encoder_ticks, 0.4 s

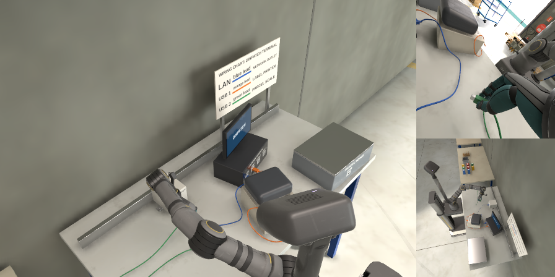R joints -41 57 -63 68 26 103 147, 489 3 123, 14 -9 -99, -94 -32 -11, 5, tips 11 30 105, 17 47 106, 3 49 105. Torso joints 554. Base. Camera -209 525 1219, 57 -52 -64, -70 -71 -4
1583,2699,1331,2823,2349,3222,3720,5,11,30,105,17,47,106,3,49,105,554,0,0,2048

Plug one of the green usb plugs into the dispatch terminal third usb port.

1640,2596,1354,2803,2389,3185,3574,0,14,47,99,17,35,102,3,45,104,554,0,0,2048
